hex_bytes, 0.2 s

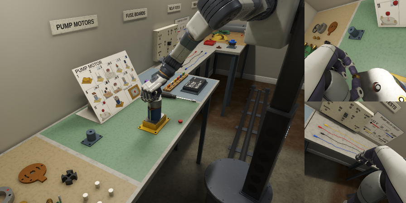R 712 111 1578, 0 100 0, -73 0 69, 96, tips 15 -12 123, 21 106 124, 4 106 125, -13 107 122, -28 104 102. L -8 461 838, 0 100 0, 94 1 33, 0, tips 18 -35 106, 19 -55 108, 7 -44 66, -10 -41 58, -21 -40 53. Camera 608, 0 48 88, 100 0 0

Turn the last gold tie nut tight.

8008008008008008000008008008008008008008008008008008008008008008008097F5801806803B9CFFF8008008008008008008007FF7DD8018007ED7FA7F47F0
